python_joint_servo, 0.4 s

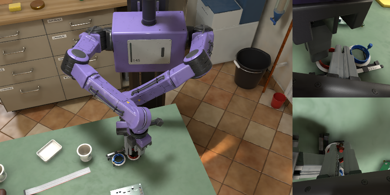R joints 113 15 63 74 90 93 -104, 570 -54 47, 1 0 -100, 80 60 1, 14. L joints 111 -8 58 93 17 90 95, 571 -98 38, 91 2 -41, 2 -100 1, 3. Torso joints 648. Base. Camera 1233 -44 1129, -66 2 -75, 3 100 0
right.servo_j([1.972, 0.255, 1.101, 1.291, 1.563, 1.616, -1.810])
right.gripper.move(0.014)
left.servo_j([1.940, -0.142, 1.004, 1.615, 0.291, 1.568, 1.659])
left.gripper.move(0.003)
torso.move(0.648)
base.move(0.000, 0.000, 0.000)

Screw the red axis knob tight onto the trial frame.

right.servo_j([1.972, 0.253, 1.101, 1.290, 1.559, 1.618, -2.292])
left.servo_j([1.940, -0.142, 1.003, 1.614, 0.291, 1.568, 1.659])
left.gripper.move(0.000)
